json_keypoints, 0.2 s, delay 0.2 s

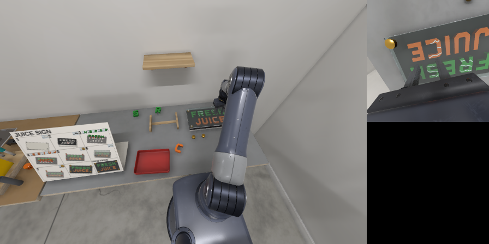R 581 -200 86, -1 0 -100, -8 100 0, 42. Base. Head -8 52. Camera 16 142 749, 61 -9 -79, -14 -99 0
{"arm": {"points": [582.3, -200.6, 206.4, 583.8, -231.1, 86.4, 578.9, -169.6, 86.5]}, "base": [0.0, 0.0, 0.000], "head": [-0.139, 0.909]}

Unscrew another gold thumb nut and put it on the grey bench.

{"arm": {"points": [639.9, -260.2, 205.0, 632.8, -290.8, 85.2, 646.7, -230.7, 84.9]}, "head": [-0.138, 0.909]}
